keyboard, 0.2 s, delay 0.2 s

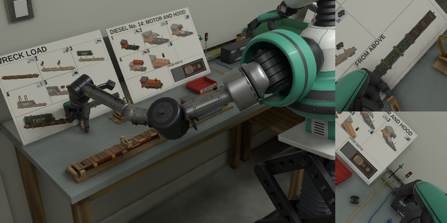R 359 600 1620, -11 99 8, -79 -13 60, 96, tips 15 -12 123, 21 106 124, 4 106 125, -13 107 122, -28 104 102. L -310 768 1268, 1 100 -1, 44 -1 -90, 33, tips 15 -14 124, 15 -80 125, 6 -43 74, -10 -41 66, -21 -39 60. Base. Camera 786, -1 50 87, 100 2 0

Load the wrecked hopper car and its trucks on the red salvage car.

L> x9 thumb -1 1 0 index 0 1 0
